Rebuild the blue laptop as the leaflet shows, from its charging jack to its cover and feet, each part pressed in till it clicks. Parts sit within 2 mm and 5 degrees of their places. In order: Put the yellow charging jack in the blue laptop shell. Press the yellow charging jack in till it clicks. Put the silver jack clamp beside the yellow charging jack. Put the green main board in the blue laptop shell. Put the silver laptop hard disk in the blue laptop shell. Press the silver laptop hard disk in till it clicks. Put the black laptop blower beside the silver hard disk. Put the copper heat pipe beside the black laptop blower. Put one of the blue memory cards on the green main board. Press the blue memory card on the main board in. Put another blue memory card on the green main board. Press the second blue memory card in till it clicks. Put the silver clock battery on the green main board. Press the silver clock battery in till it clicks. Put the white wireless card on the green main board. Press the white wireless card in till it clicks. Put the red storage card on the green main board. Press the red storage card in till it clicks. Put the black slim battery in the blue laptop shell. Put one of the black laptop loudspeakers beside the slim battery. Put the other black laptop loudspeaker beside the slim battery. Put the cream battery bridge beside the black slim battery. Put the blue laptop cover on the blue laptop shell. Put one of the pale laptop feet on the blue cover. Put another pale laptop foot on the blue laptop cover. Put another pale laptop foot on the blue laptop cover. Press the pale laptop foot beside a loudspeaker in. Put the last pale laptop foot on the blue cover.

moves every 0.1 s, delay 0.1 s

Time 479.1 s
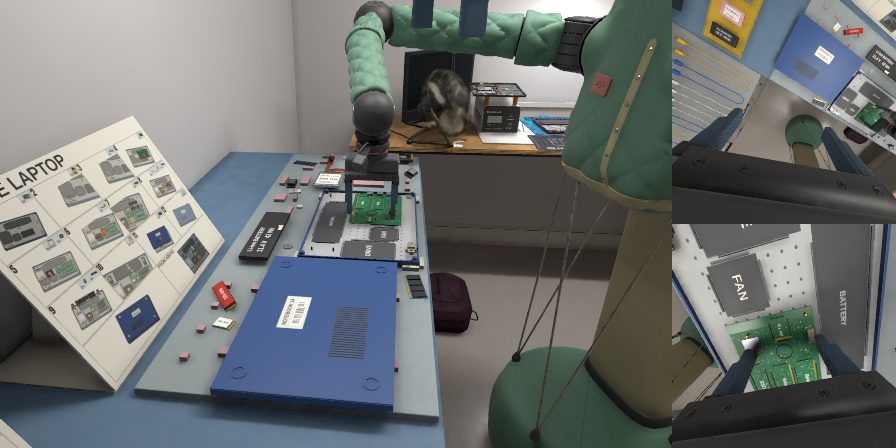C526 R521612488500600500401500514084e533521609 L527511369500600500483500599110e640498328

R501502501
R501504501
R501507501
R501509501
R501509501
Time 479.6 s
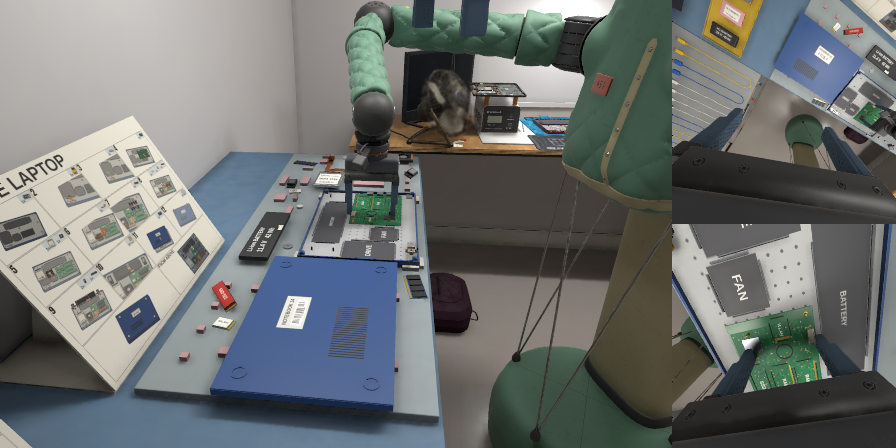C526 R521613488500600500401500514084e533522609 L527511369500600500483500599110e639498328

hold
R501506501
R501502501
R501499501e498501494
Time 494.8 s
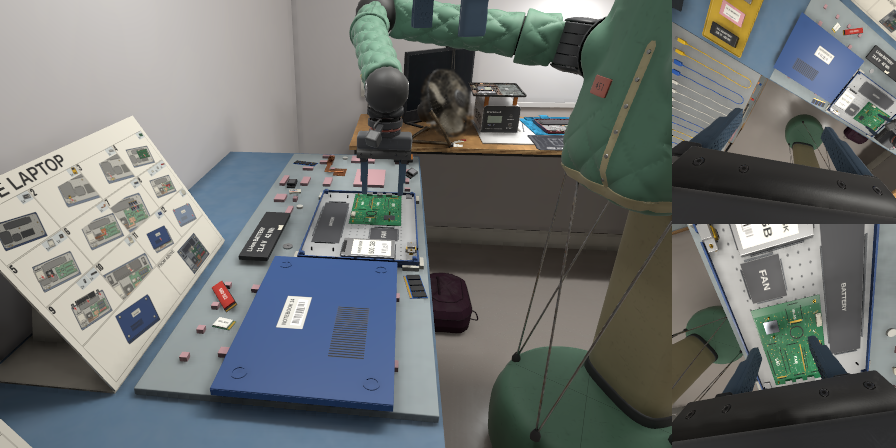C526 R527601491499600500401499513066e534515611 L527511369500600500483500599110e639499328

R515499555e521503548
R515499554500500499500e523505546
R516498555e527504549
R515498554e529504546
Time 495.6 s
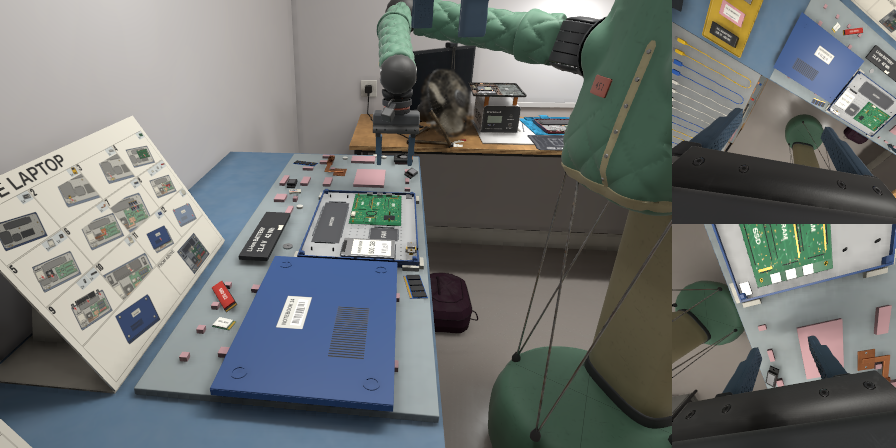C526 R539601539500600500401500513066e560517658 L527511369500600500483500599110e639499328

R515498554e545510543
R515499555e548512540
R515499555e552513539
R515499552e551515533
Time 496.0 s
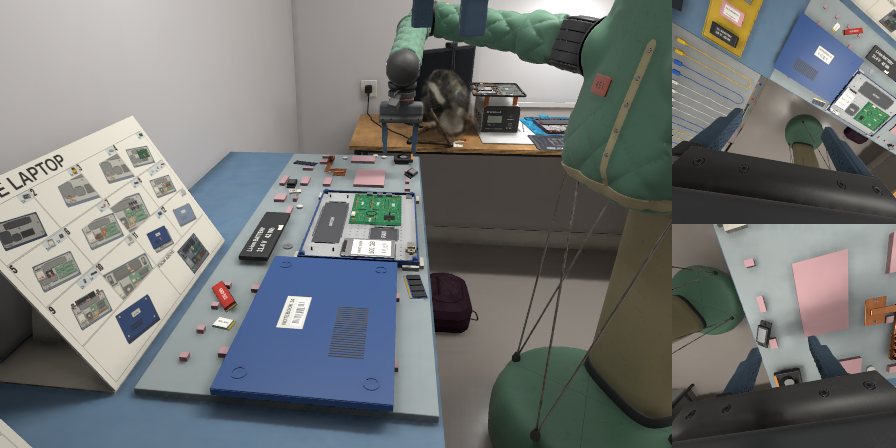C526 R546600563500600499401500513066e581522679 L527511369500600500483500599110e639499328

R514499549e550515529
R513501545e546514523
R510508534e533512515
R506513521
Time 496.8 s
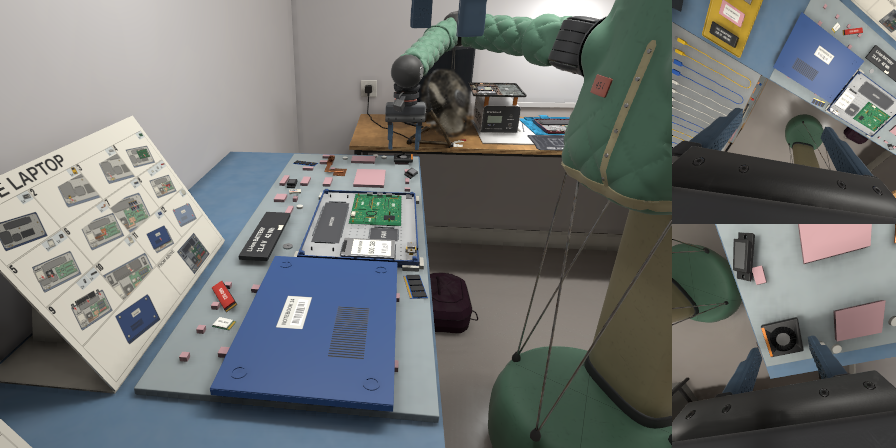C526 R552607588500600500401500513066e612531697 L527511370500600500483500599110e639499329

hold
hold
hold
hold
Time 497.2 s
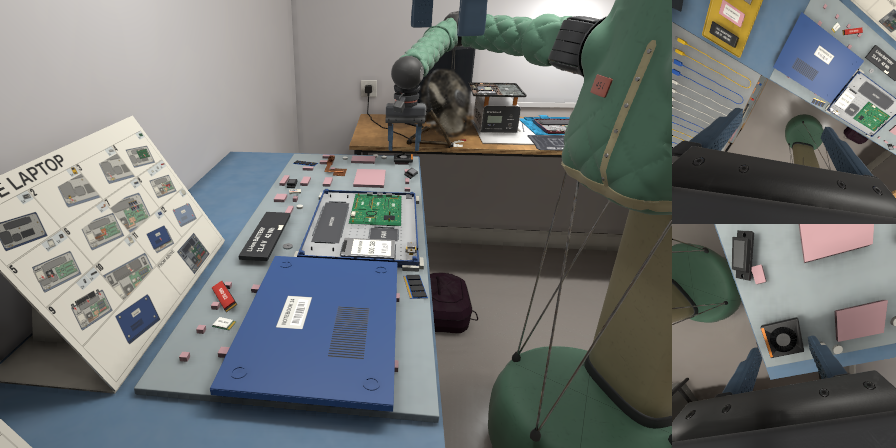C526 R552607588500600500401500513066e612532697 L527511370500600500483500599110e639499329

hold
hold
R501499499
R501499498
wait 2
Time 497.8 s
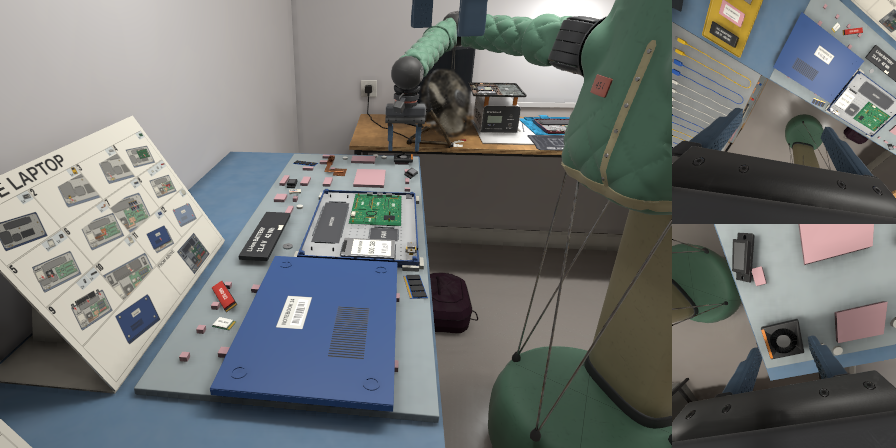C526 R552607587500600500401500513066e611532697 L527511370500600500483500599110e639499329

hold
R501507499
R502514498
R502513498
R501509499
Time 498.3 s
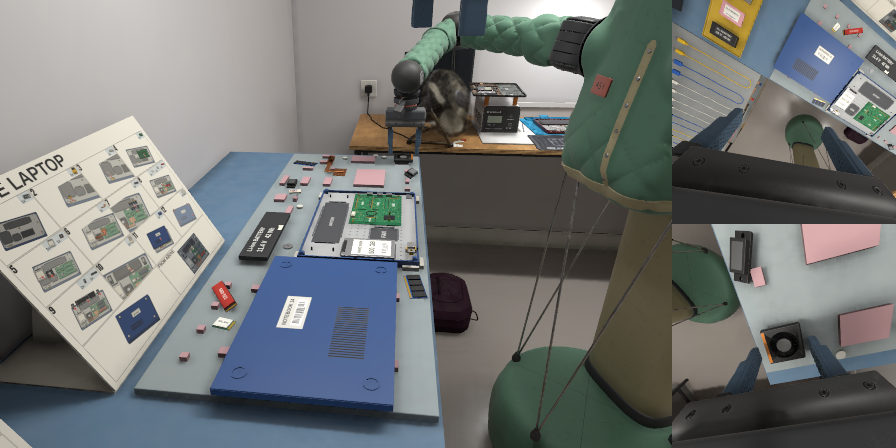C526 R552611587500600500401500513066e610532696 L527511369500600500483500599110e639499329

R501504500
hold
R501499500
hold
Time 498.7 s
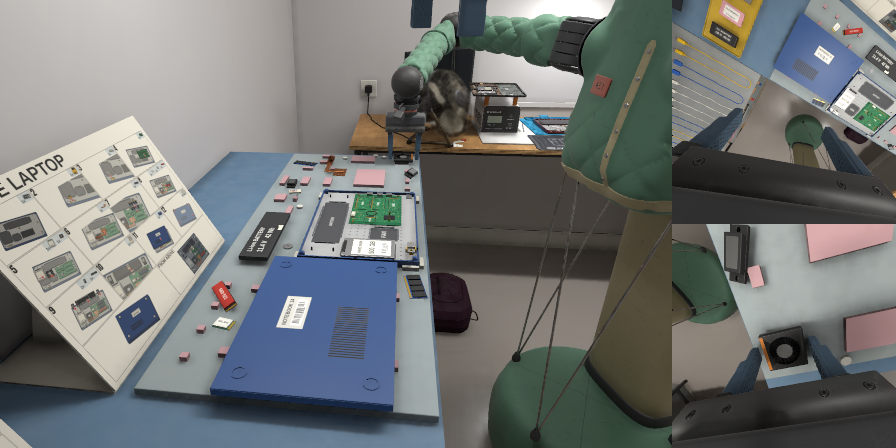C526 R552614586500600500401500513066e610532696 L527511370500600500483500599110e639499329

R501499500500500500460
R501499500500500500460
R501499500500500500460
R501498500500500500490
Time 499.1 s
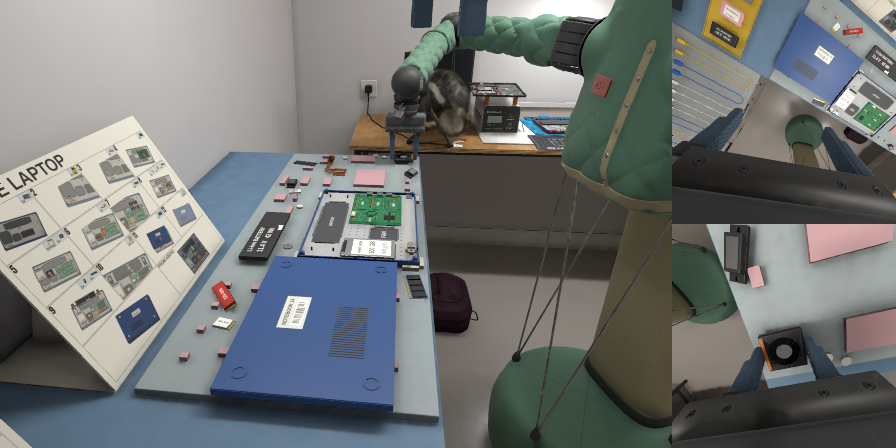C526 R552614586500600500401500513055e609532696 L527511369500600500483500599110e639499329

R501497500500500500490
R501487500500500500490
R501477499
R499471492
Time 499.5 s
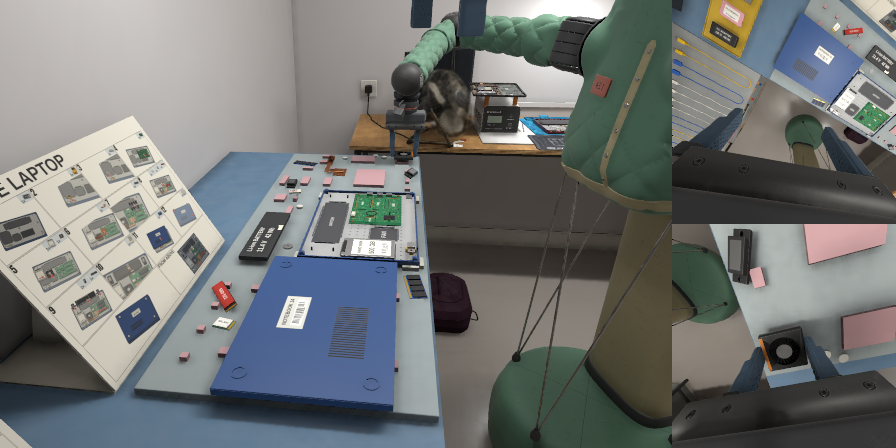C526 R552610586500600500401500513055e610532696 L527511370500600500483500599110e639499329

R497472482e475486488
R493480467
R489490456
R488497449
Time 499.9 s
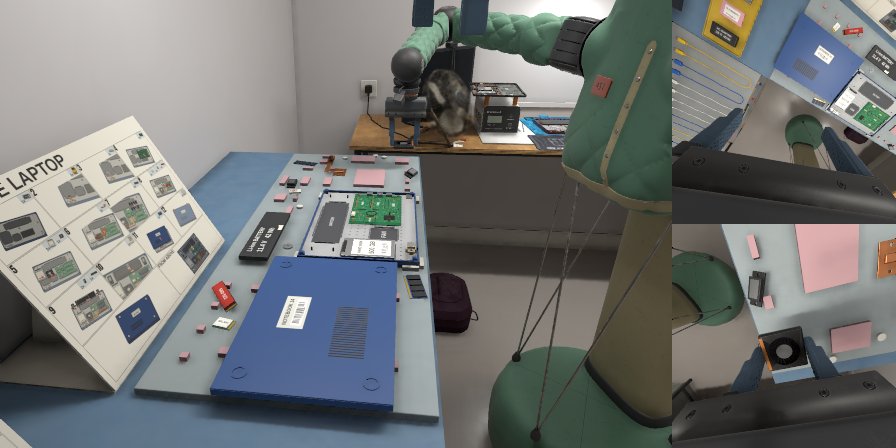C526 R550601576500600500401500513055e602527692 L527511370500600500483500599110e639499329

R489499448e439484459
R490498447e441485455
R489497446e444487454
R489498447e448492452
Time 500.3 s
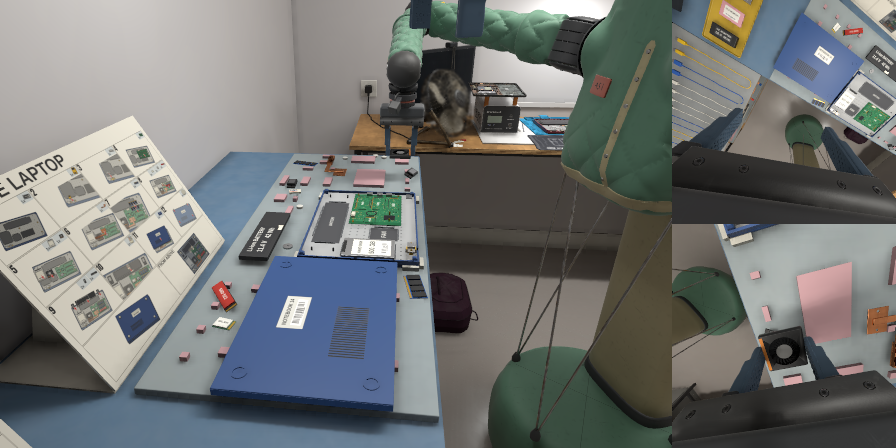C526 R544601552501600500401501513055e576520675 L527511369500600500483500599110e639499329

R489499449e453495452
R489500448e456495450
R488499447e458497446
R488498448e463498448
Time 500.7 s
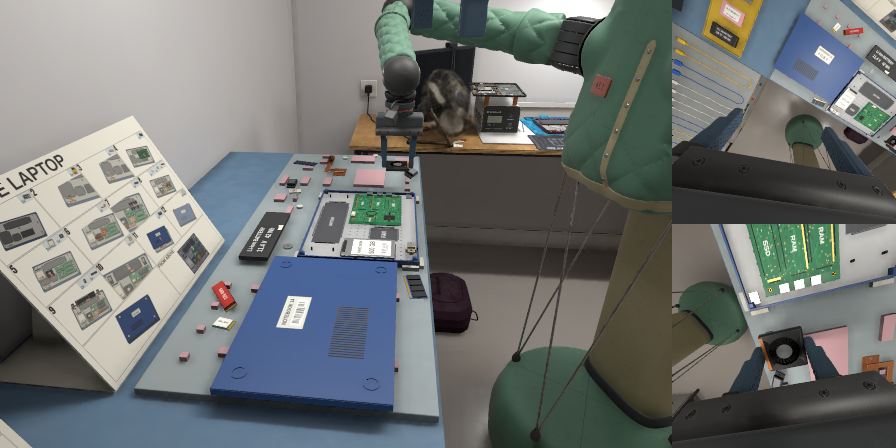C526 R539601528501600500401501513055e556516653 L527511369500600500483500599110e639499328

R488498449e467499448
R488498448e469501446
R489498449e473501448
R489499450e476502448
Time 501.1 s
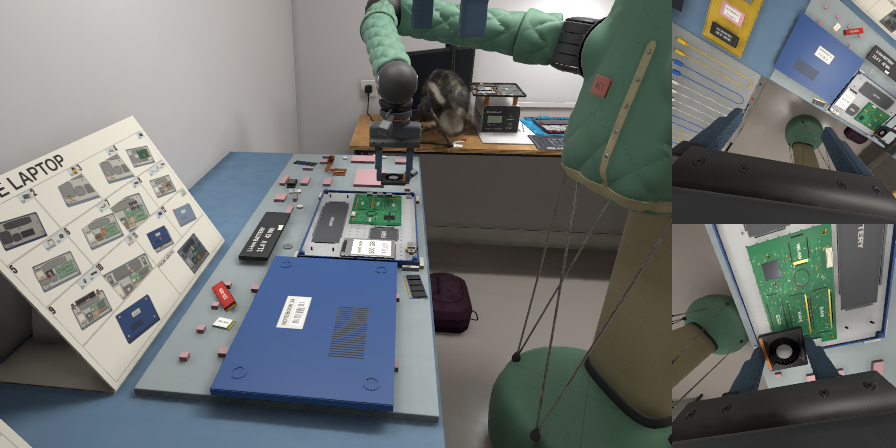C526 R534600505501600500401501513055e542515630 L527511369500600500483500599110e639499328

R488499450499500501500e479503447
R488498448
R489499450
R490501455
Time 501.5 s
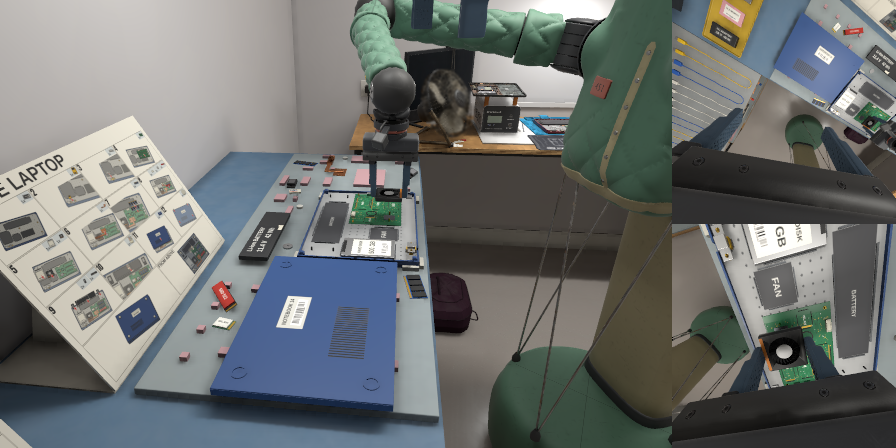C526 R529601481500600500401500513055e533515607 L527511369500600500483500599110e639499329

R492505462e489510456
R494511474e492512466
R497517486e495513479
R499516495
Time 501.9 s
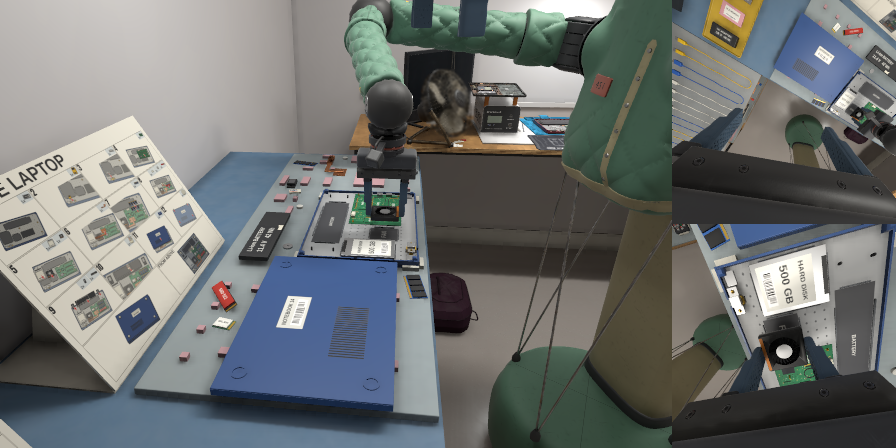C526 R526605466500600500401500513055e529517590 L527511369500600500483500599110e639498329

R500510499
R501505502
R501502502
hold
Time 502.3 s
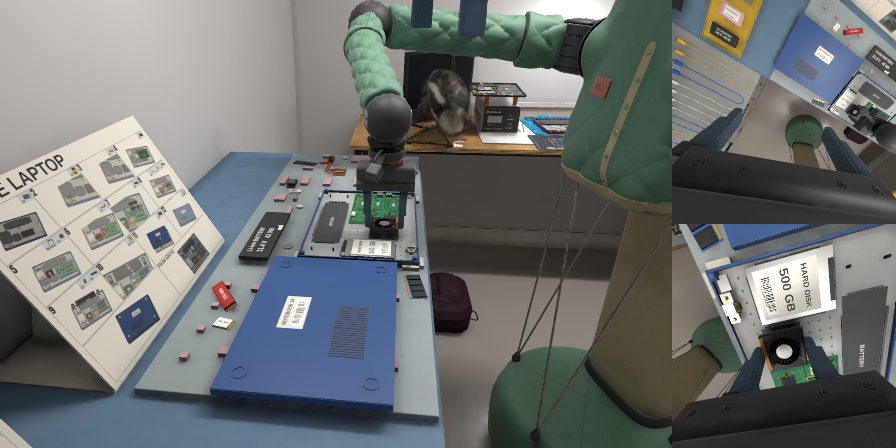C526 R526609465500600500401500513055e529520588 L527511369500600500483500599110e639499329

hold
R501499501
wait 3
R501498502
hold
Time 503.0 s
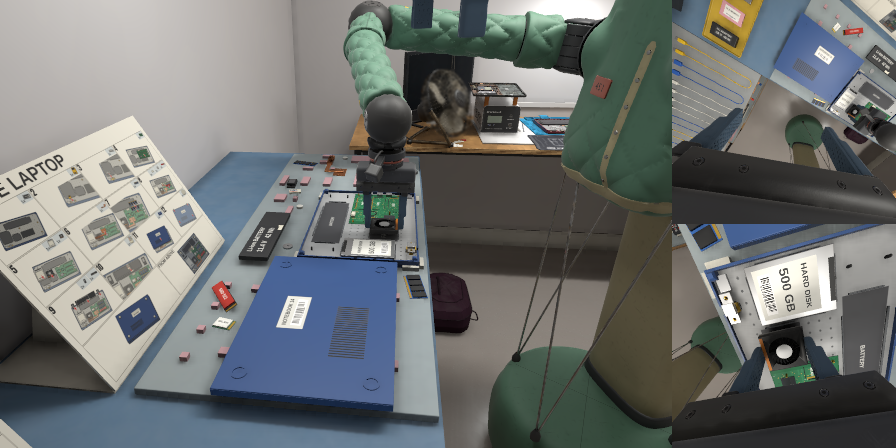C526 R526610465500600500401500513055e528520588 L527511369500600500483500599110e639499329

R501498502
hold
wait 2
R501502500
R500506499499499500500
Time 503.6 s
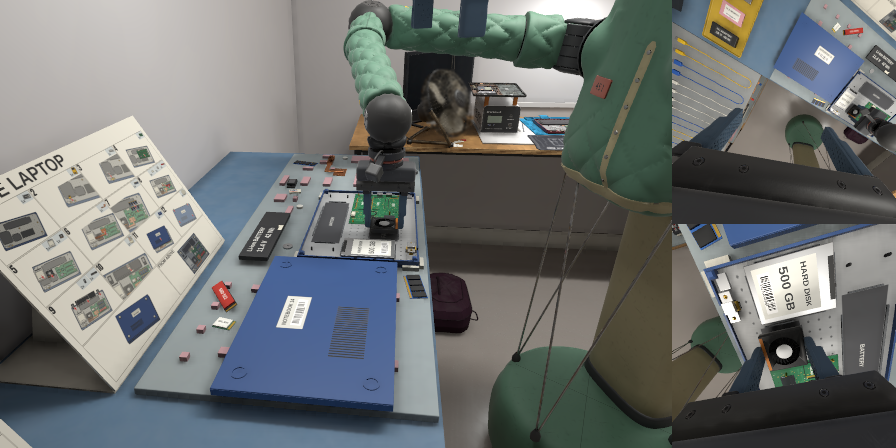C526 R526609466500600500401500513055e529520588 L527511369500600500483500599110e639499329

R500507500
R501505501
R501502501
R501500501
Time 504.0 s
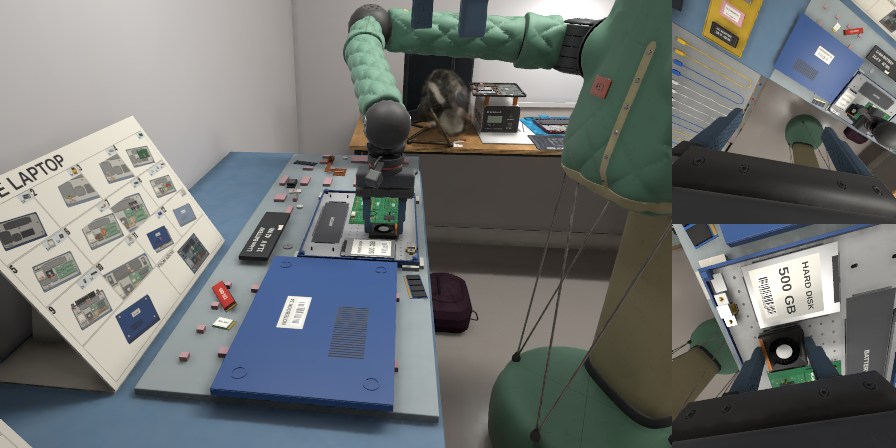C526 R525613465500600499401500512055e528523588 L527511369500600500483500599110e639499329

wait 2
R501502501
R501504501
R501507501
R501509501
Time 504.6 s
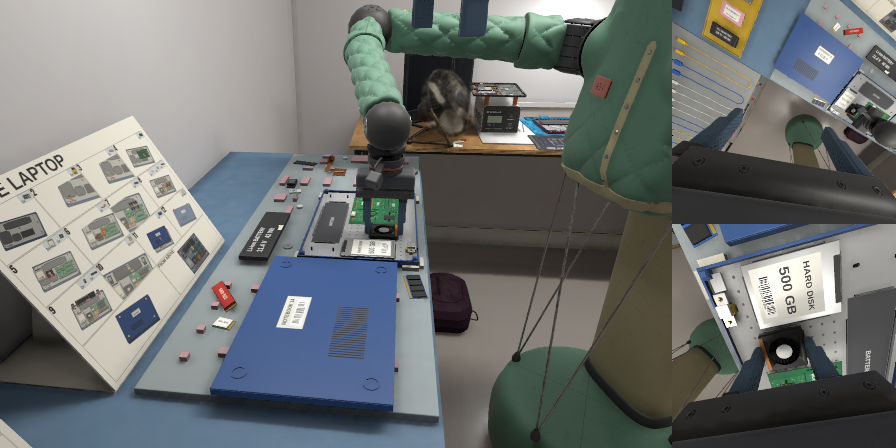C526 R525613465500600499401500512055e528523588 L527511369500600500483500599110e639499329

R501509501
hold
R501506501
R501503501
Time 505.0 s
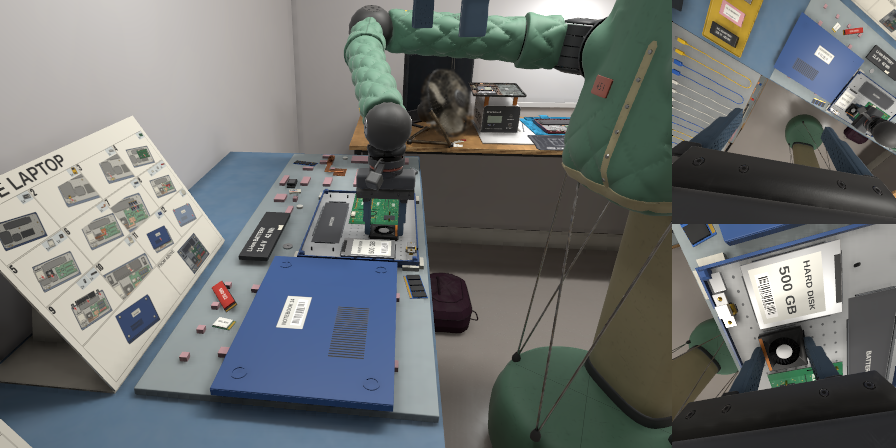C526 R526613465500600499401500512055e528523587 L527511369500600500483500599110e639499329

R501500501
R501497501
hold
R501496501
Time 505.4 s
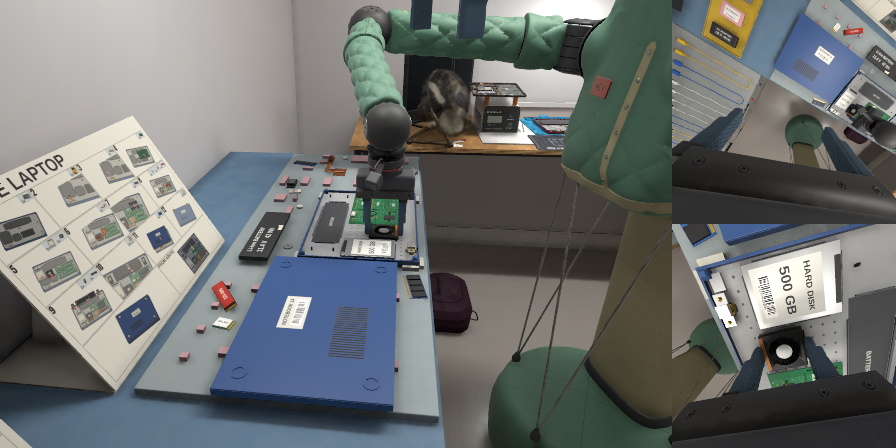C526 R526613465500600499401500512055e528523588 L527511369500600500483500599110e639499329

hold
hold
R501496501499500500510
hold
hold
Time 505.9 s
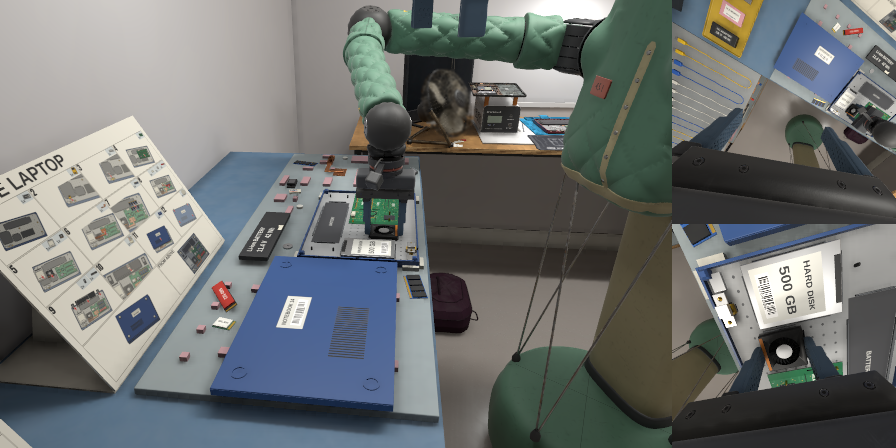C526 R526613465500600499401500512055e528523588 L527511369500600500483500599110e639499329

hold
R501498501
R500488501500501500500e500494497
R500477503500502500500
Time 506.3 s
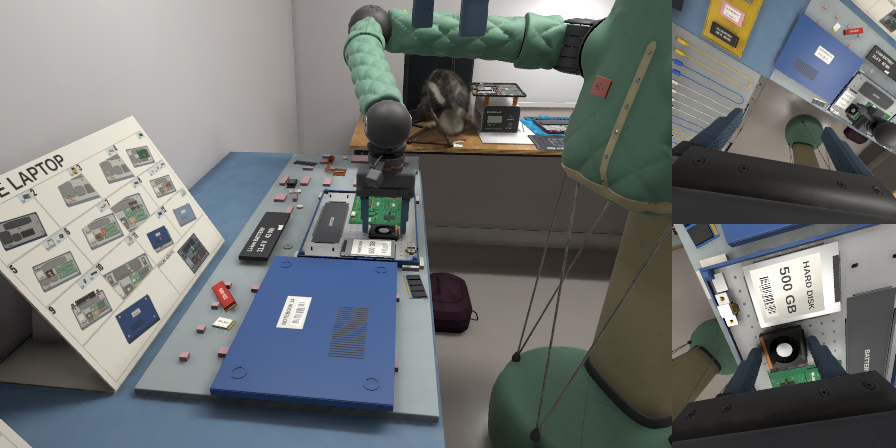C526 R526612465500600499401500513065e528523588 L527511369500600500483500599110e639499329

R499473509500508500500
R498476519500516500500
R494484531501526500500
R491494541501536499500e507495531
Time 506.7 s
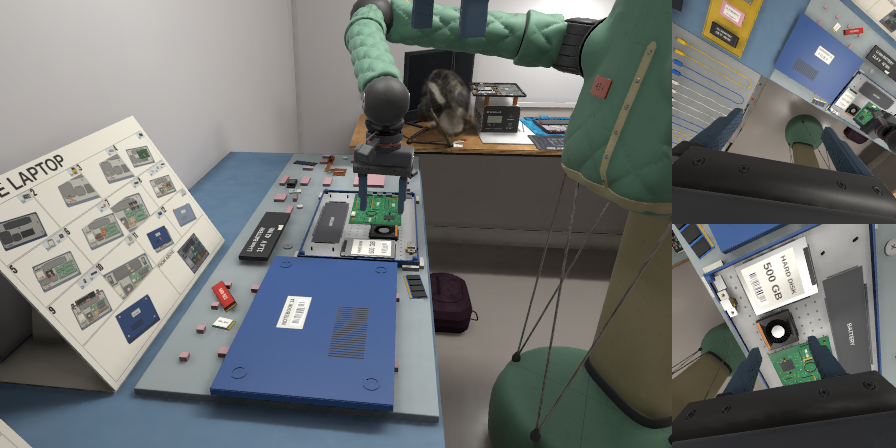C526 R524601471500600499405500530065e530517593 L527511369500600500483500599110e639499329

R490499547501542499500
R489499550501544500500
R490499550502544500500e512500537
R489498551502546500500e514497537
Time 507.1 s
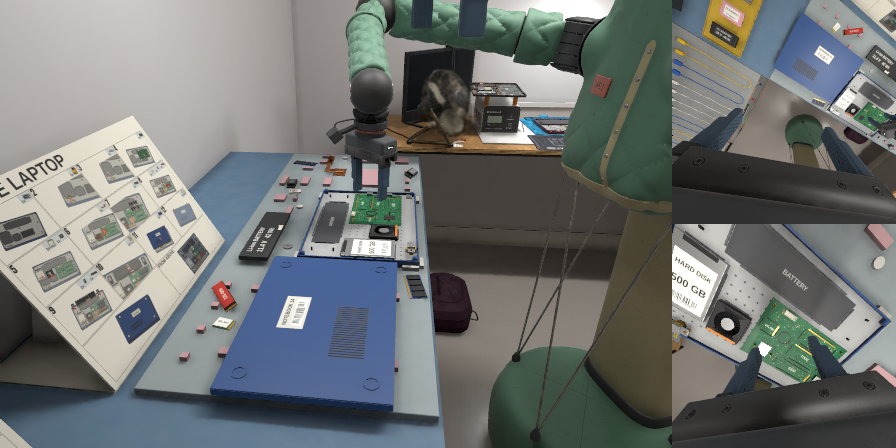C526 R519601491500600501442500582065e534514610 L527511369500600500483500599110e639498329

R490499550501545501500e514500533
R489499552502546501500e516501536
R490499550502544500500e516501533
R489499551501545501500e517502531
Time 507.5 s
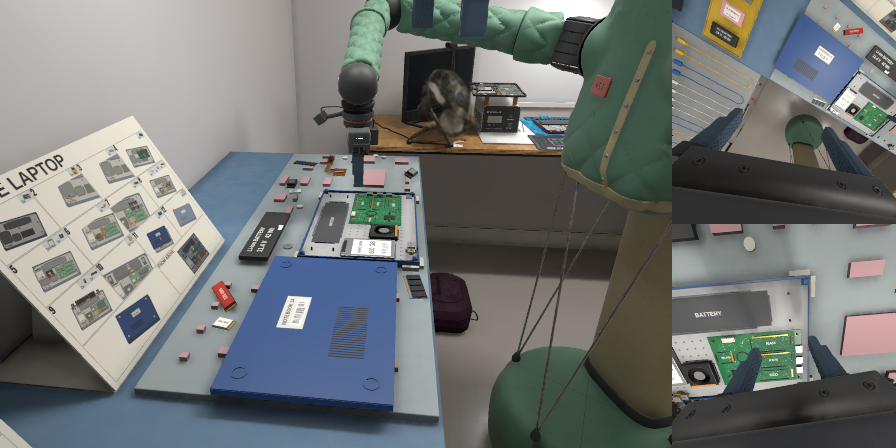C526 R513601513501600503508497600065e541512628 L527511369500600500483500599110e640499328

R489498550502545502500e518500531
R489499551502546501500e519502531
R489498551502546502500e519503529
R489498552502546502500e520503528
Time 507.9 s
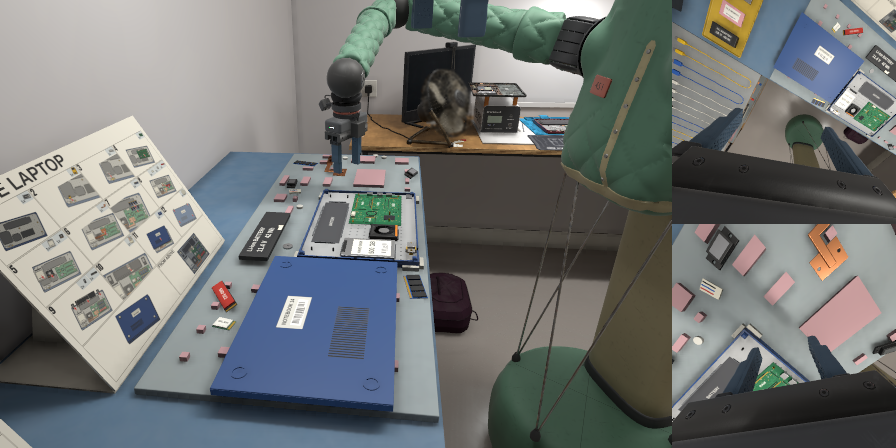C526 R508601535501600504570496571065e551512645 L527511369500600500483500599110e639499328

R490499550502544502500e519504525
R490500549502544502500e519504524
R491500543502538502500e515504518
R493502535501530502500e511505513
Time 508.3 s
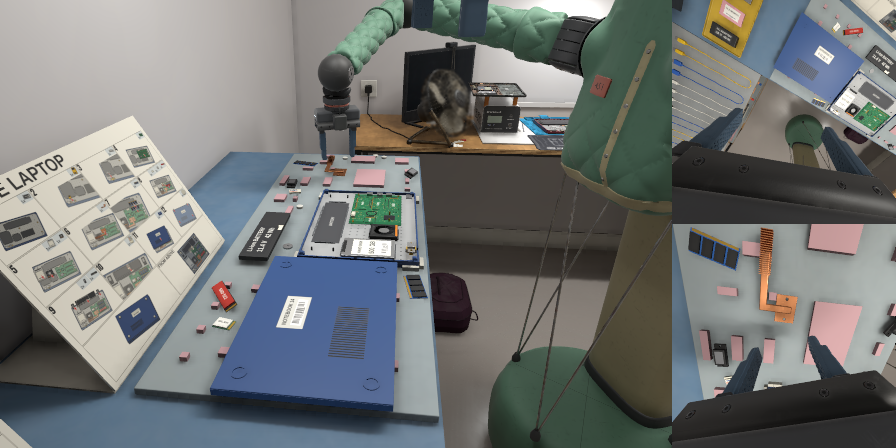C526 R503601556502600506599498513065e561513659 L527511369500600500483500599110e639499328

R495509524501521502500
R497516515501513501500
R499516507501506500500
R500510502
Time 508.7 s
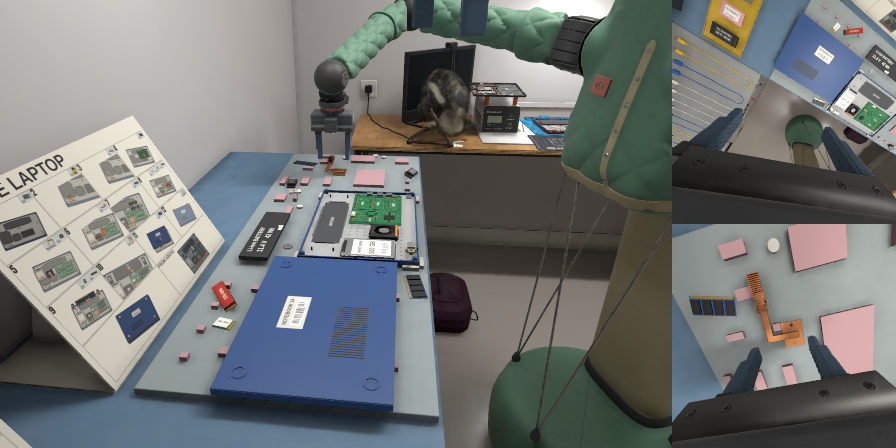C526 R500607566502600507599499485065e566515664 L527511369500600500483500599110e640499328

R501505500
R502502501500500501500
R502500501
hold
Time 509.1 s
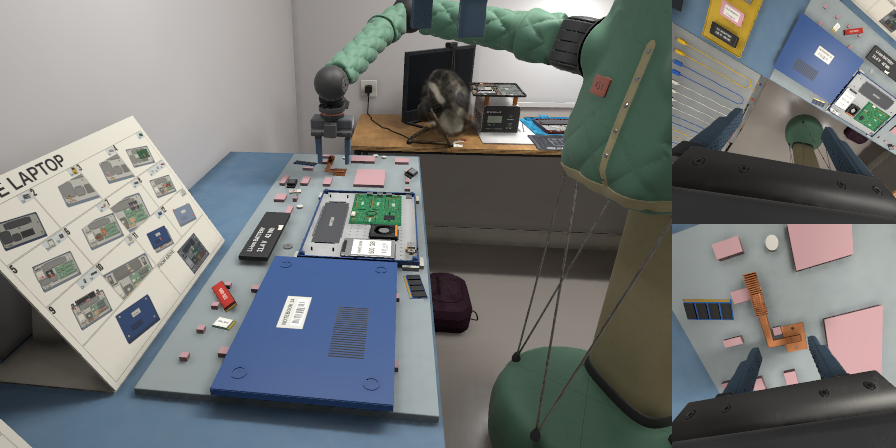C526 R500609566501600507599500484065e565517664 L527511369500600500483500599110e639499328

hold
hold
hold
hold
R501499500
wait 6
R501506501501501499500
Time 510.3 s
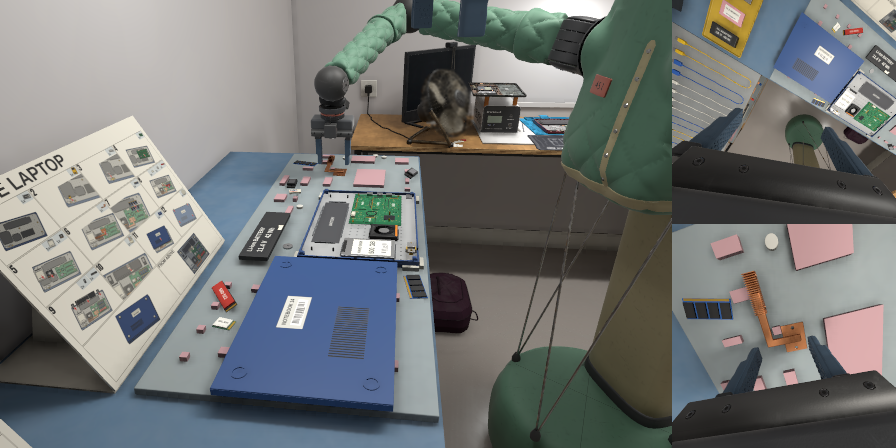C526 R500609565501600507599500484065e565517664 L527511369500600500483500599110e639499328

R501514501
R501514501
R501509501501500500500
R501504501
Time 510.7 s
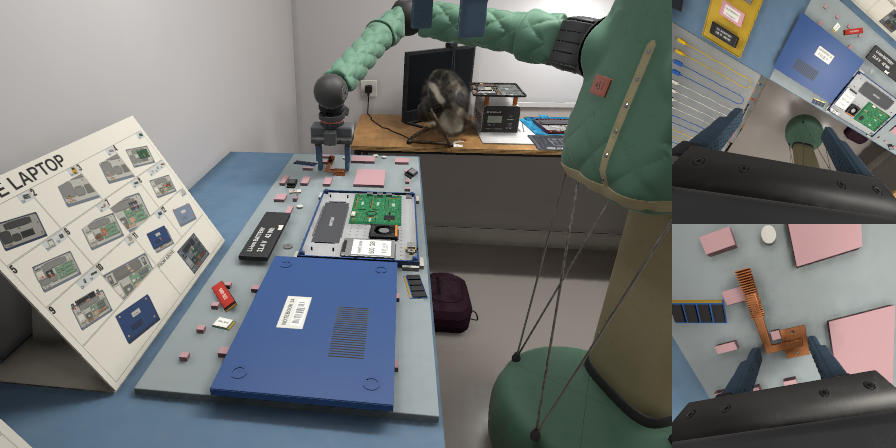C526 R500615566502600508599499483065e564519663 L527511369500600500483500599110e639499328

hold
hold
hold
R501499501500500500460
R501499501500500500460
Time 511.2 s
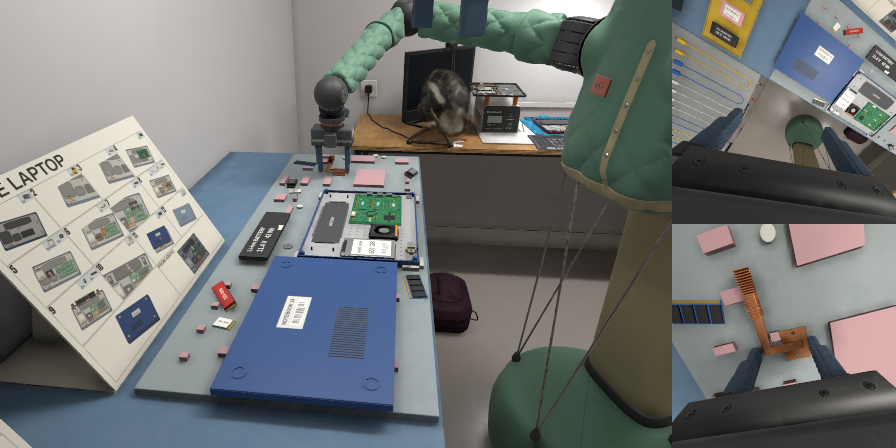C526 R500615566502600509599499483065e563519662 L527511369500600500483500599110e640499328

R501499501499500500460
R501498500499500500460
R501497500500500500490e494497493
R501488501500500500490
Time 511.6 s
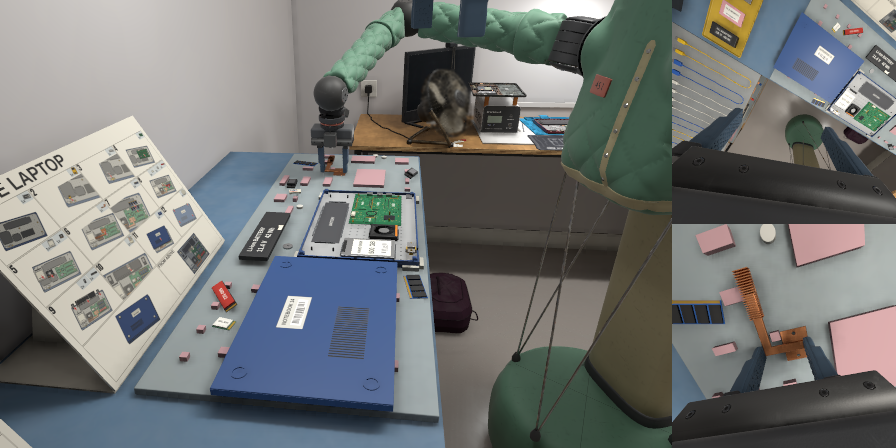C526 R500615566502600509599499483053e564519663 L527511369500600500483500599110e639499328

R501478500500500500490
R502470497500496500500
R504467492500491499500
R508475484499482498500e492491490
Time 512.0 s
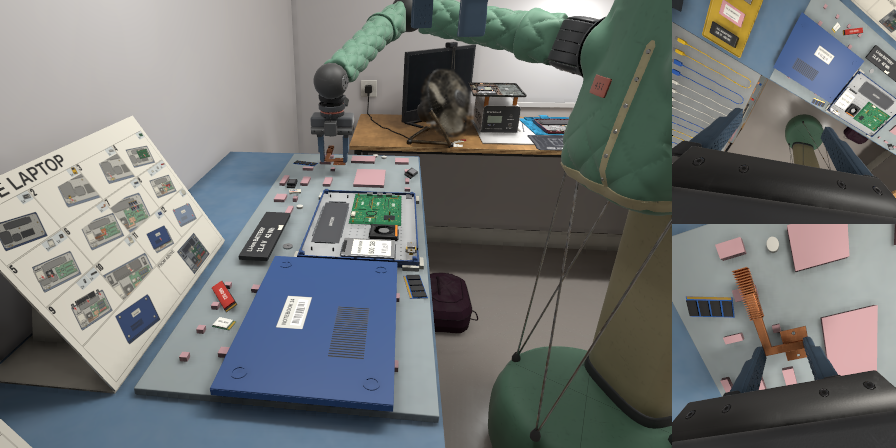C526 R501606565502600509599499487053e565516663 L527511369500600500483500599110e640499328

R511488476499473498500e486494484
R513496469498466498500e483497481
R515498463498460497500e479500476
R516498461498458497500e478500474
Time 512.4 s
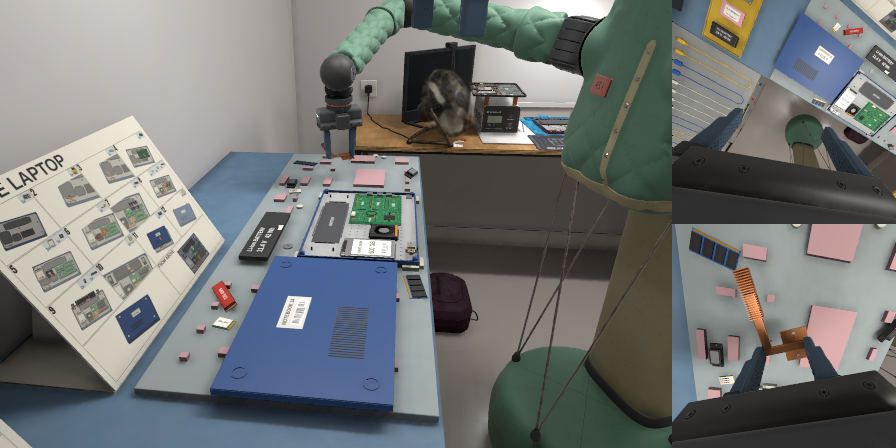C526 R505601553502600507595496531053e561512659 L527511369500600500483500599110e639499328

R516498461498457497500e478500473
R516499463497458498500e480503475
R517499461497456498500e479502472
R516499462498457498500
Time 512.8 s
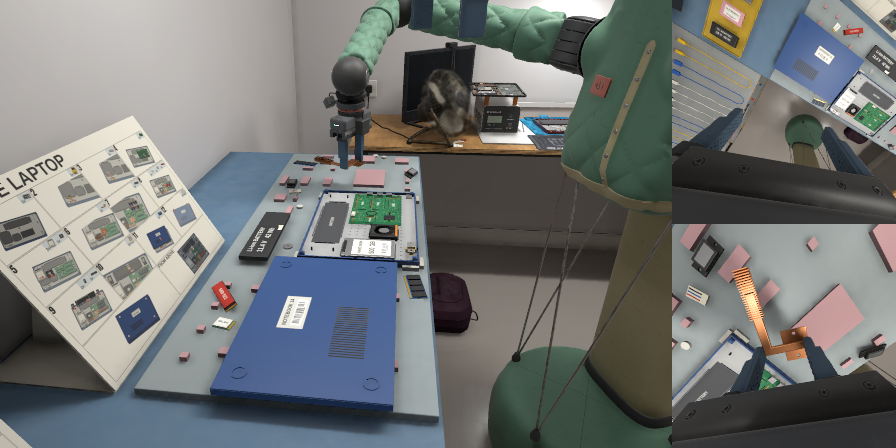C526 R513601535501600506555495583053e554512649 L527511369500600500483500599110e639499328

R516499463498458498500
R516499463498458498500e480505469
R516499461498457499500e480502467
R517499461498456499500e481502467
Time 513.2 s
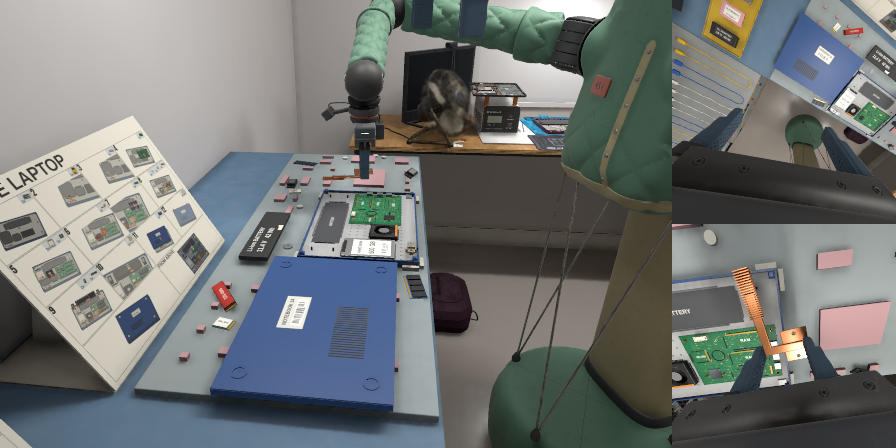C526 R520601518501600504493496600053e546512637 L527511369500600500483500599110e639499328

R516498462498457499500e482505467
R516498461498457499500e482506465
R516499463498458500500e484505466
R516499464498459500500e485506465
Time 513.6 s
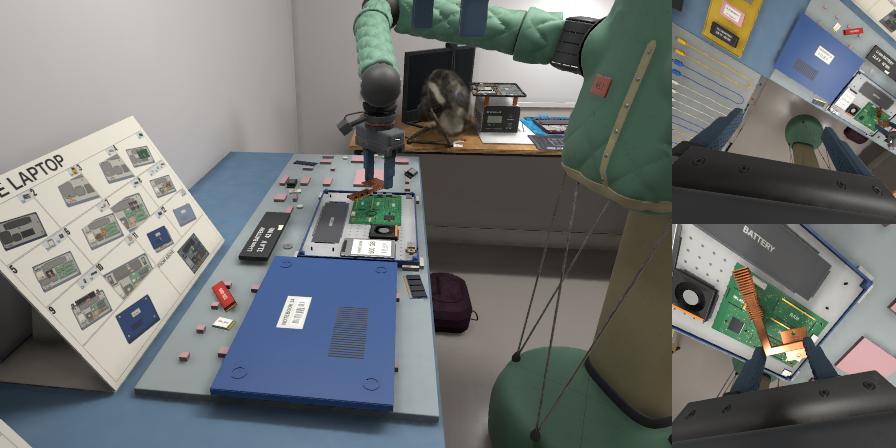C526 R527601501501600502434499575053e539512623 L527511369500600500483500599110e639499328

R515499464498460500500e486506466
R513500470498466500500
R511502476499472500500
R507508485499482500500
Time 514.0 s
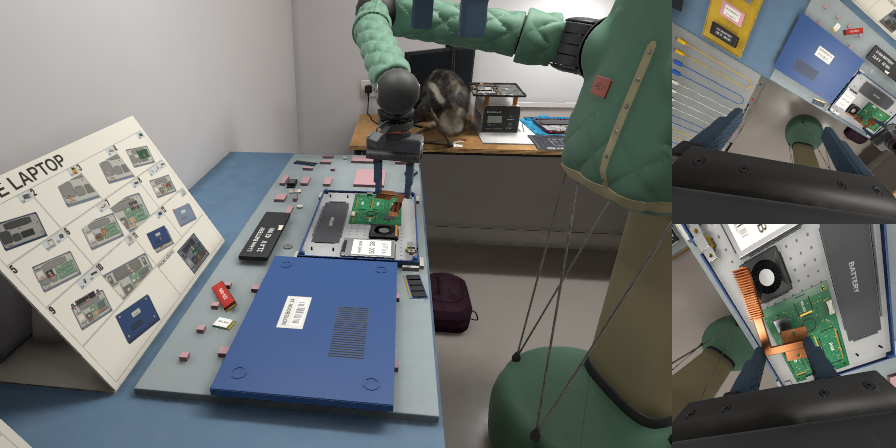C526 R533602486500600500404500528053e534514610 L527511369500600500483500599110e639499329

R504514492499490500500
R502514497499495500500
R501509500
R501505501
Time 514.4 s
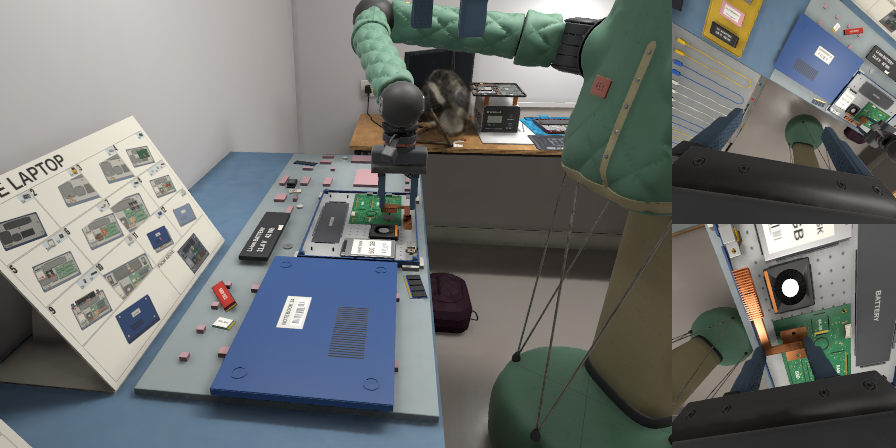C526 R534607482501600500401501513053e532518605 L527511369500600500483500599110e639499329

hold
R501499501
hold
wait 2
R501502502
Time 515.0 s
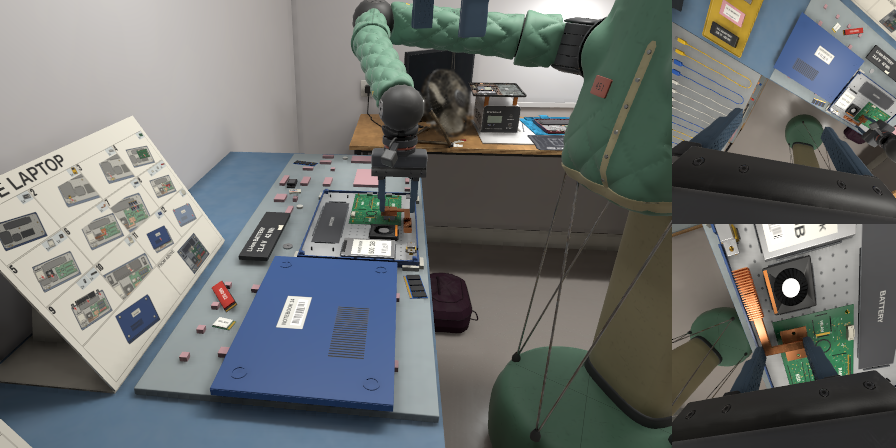C526 R534608482501600500401501513053e532519605 L527511369500600500483500599110e639499329

R502506502e498505496
R502507502e498505495
R501505501
R501503501
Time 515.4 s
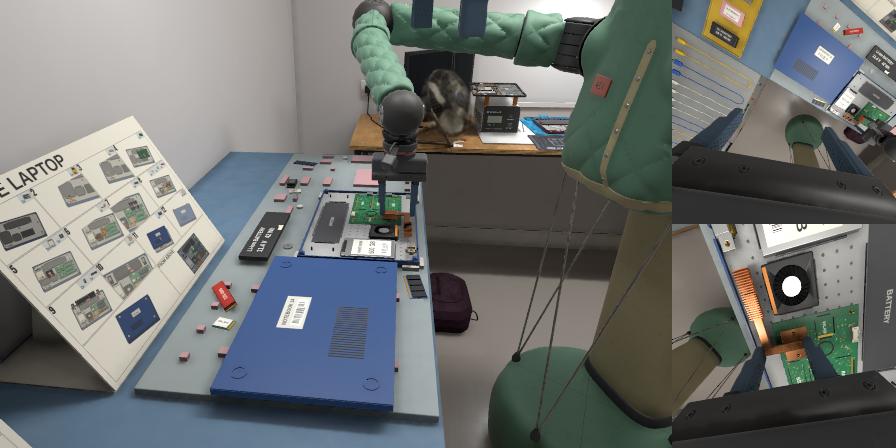C526 R534611483500600500401501514053e532519604 L527511369500600500483500599110e639498328

hold
hold
R501502501
R501505501
R501507501
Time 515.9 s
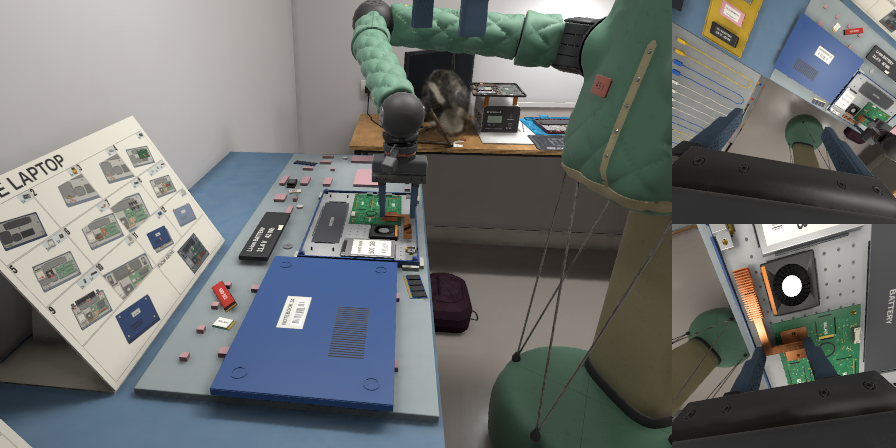C526 R534612483500600500401500514053e532520604 L527511369500600500483500599110e639498329

R501509501
R501510501
hold
R500506501499500500500
R500503501
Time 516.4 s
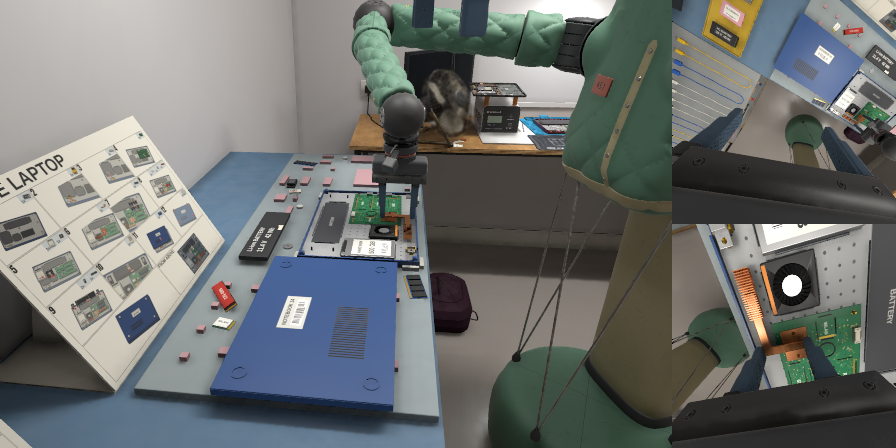C526 R534612483500600500401500514053e531520604 L527511369500600500483500599110e639498329

R500500501
R501497501
hold
hold
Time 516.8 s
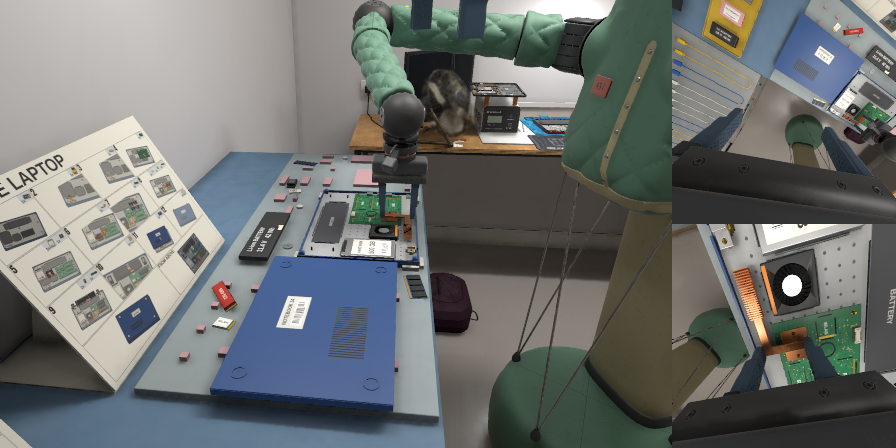C526 R534612483500600499401500514053e532521605 L527511369500600500483500599110e639499329

hold
R500496500
R500496500500500500510
R501497501500500500506
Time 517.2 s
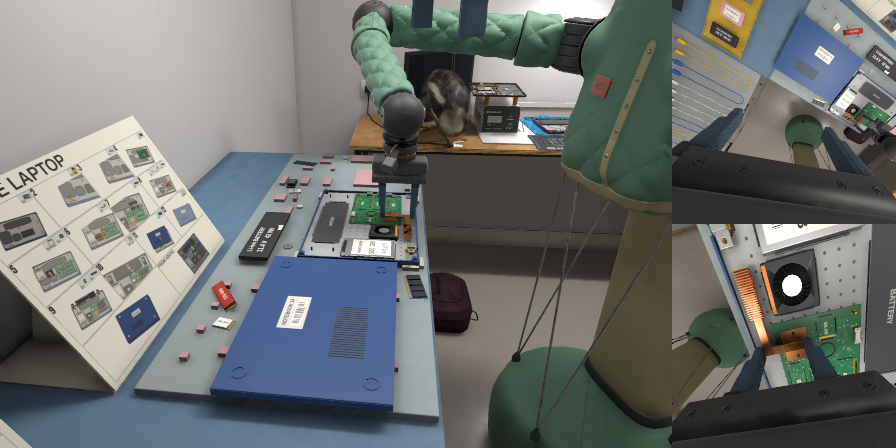C526 R534612483500600499401500514053e532521605 L527511369500600500483500599110e639498329

R501497501
hold
hold
hold
